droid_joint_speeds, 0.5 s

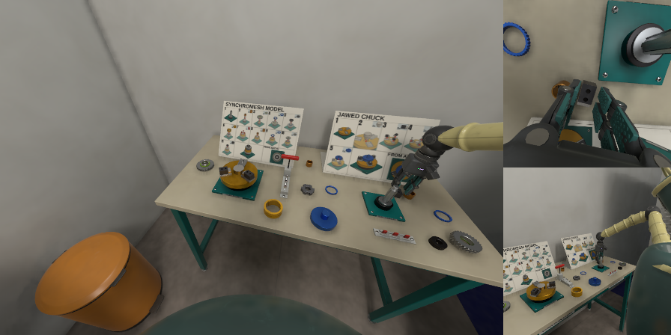R joints 155 54 -2 100 -58 -58 33, 651 -615 50, -1 0 -100, 42 91 0, 33. Torso joints 548. Base. Camera 135 2 566, 77 3 -64, 3 -100 0

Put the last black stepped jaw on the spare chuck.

[-0.07, 0.03, 0.02, 0.01, -0.05, 0.06, -0.01, 0.71, 0.002, 0.000, 0.000, 0.000]
